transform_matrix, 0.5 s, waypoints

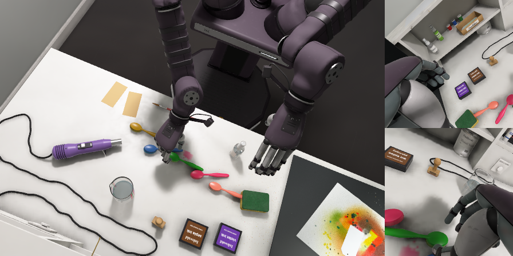R 684 -73 810, 5 17 -99, 96 -27 0, 23, tips 15 14 140, 15 69 141, 7 35 80, -9 33 70, -22 32 63. L 663 139 1095, 0 0 -100, -100 0 0, 114, tips 15 24 137, 21 -109 141, 4 -109 141, -13 -110 136, -28 -111 118. Camera 1005 -19 1795, -40 -3 -91, -36 92 13
right matrix: 0.263 0.964 0.048 0.684 0.949 -0.267 0.166 -0.073 0.172 0.002 -0.985 0.810; gripper: 0.023; thumb: 0.015 0.014 0.140; index: 0.015 0.069 0.141; middle: 0.007 0.035 0.080; ring: -0.009 0.033 0.070; little: -0.022 0.032 0.063
left matrix: 0.000 -1.000 -0.002 0.663 -1.000 0.000 0.001 0.139 -0.001 0.002 -1.000 1.095; gripper: 0.114; thumb: 0.015 0.024 0.137; index: 0.021 -0.109 0.141; middle: 0.004 -0.109 0.141; ring: -0.013 -0.110 0.136; little: -0.028 -0.111 0.118

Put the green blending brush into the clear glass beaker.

right matrix: 0.265 0.963 0.042 0.688 0.949 -0.268 0.168 -0.071 0.173 -0.004 -0.985 0.773; index: 0.015 0.070 0.141; little: -0.022 0.031 0.063
left matrix: 0.000 -1.000 -0.001 0.663 -1.000 0.000 0.001 0.139 -0.001 0.001 -1.000 1.095
